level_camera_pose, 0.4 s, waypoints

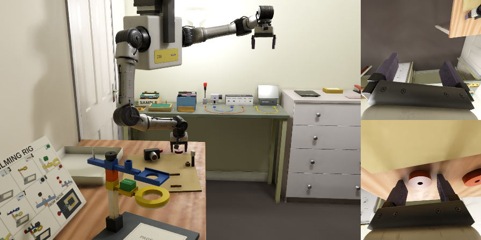R -11 671 1722, -1 95 31, -100 1 -6, 68. L 441 99 1741, -1 100 -8, -93 2 37, 94. Base. Camera 691, 0 28 96, 100 0 0
R497668680499595531400501494068 L610525685499600492407502537094 B500500500

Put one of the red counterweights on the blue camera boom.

R497668680499595531400501495040
